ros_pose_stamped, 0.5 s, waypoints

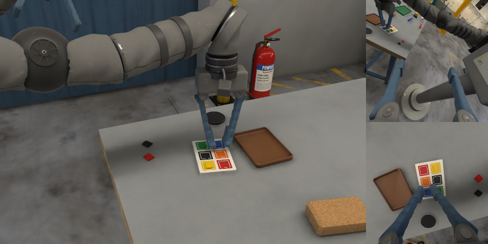R 722 -234 28, -3 -12 -99, -97 25 0, 17. L 436 135 220, -15 -90 -41, -92 -3 40, 124. Camera 398 -817 516, 32 77 -56, 93 -38 0
right_pose: {position: {x: 0.7219, y: -0.2343, z: 0.0283}, orientation: {x: 0.610, y: -0.790, z: 0.039, w: 0.051}}
right_gripper: {position: 0.0171}
left_pose: {position: {x: 0.4357, y: 0.1349, z: 0.2202}, orientation: {x: 0.673, y: -0.503, z: 0.250, w: 0.482}}
left_gripper: {position: 0.1240}

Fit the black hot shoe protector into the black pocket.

right_pose: {position: {x: 0.7225, y: -0.2302, z: 0.0432}, orientation: {x: 0.610, y: -0.790, z: 0.038, w: 0.052}}
right_gripper: {position: 0.0401}
